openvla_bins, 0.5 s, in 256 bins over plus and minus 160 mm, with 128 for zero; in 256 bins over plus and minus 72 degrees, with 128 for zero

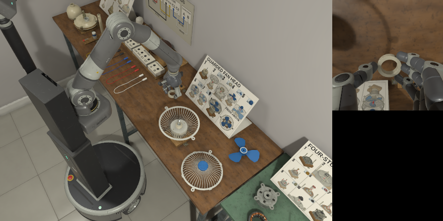R 42 -112 1710, 1 59 80, -50 -70 52, 53, tips 0 -35 175, 30 28 177, 0 41 179, -30 29 177. Base. Camera 1388, 0 -60 -80

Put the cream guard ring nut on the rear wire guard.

132 105 42 128 120 118 64 128 124 129 128 129 128 128 130 129 128 130 129 128 128 128
